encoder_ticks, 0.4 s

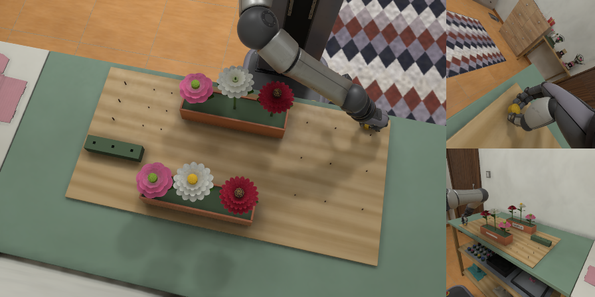R joints 91 -6 60 81 -67 -25 -25, 382 234 809, 0 0 -100, -13 99 0, 16, tips 13 26 104, 20 54 105, 5 55 105, -9 34 51. Torso joints 766. Base. Camera 886 -65 1859, -31 -8 -95, -21 98 -1
3085,1975,2726,2965,1285,1760,1763,16,13,26,104,20,54,105,5,55,105,-9,34,51,766,0,0,2048

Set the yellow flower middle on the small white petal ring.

3150,2019,2769,3033,1286,1722,1797,1,13,33,102,19,50,104,5,51,104,-9,34,50,768,0,0,2048
